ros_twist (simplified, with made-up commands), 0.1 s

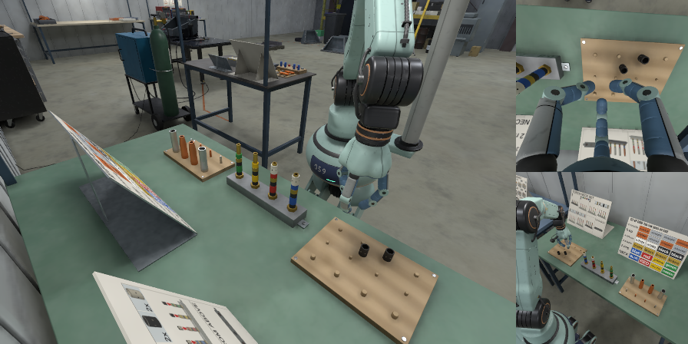R 391 252 139, 0 -1 -100, 45 90 -1, 26, tips 0 -21 146, 19 10 146, -18 10 146. Base. Camera 833 404 496, -59 -58 -56, -71 70 2

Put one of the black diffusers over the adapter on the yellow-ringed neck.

twist: {linear: {x: -0.010, y: 0.145, z: -0.156}, angular: {x: 0.01, y: -0.02, z: 0.06}}
gripper: {position: 0.026}
thumb: {thumb_x: 0.000, thumb_y: 0.000, thumb_z: 0.000}
index: {index_x: 0.000, index_y: 0.000, index_z: 0.000}
middle: {middle_x: 0.000, middle_y: 0.000, middle_z: 0.000}
cmd_vel: {linear: {x: 0.000, y: 0.000}, angular: {z: 0.00}}
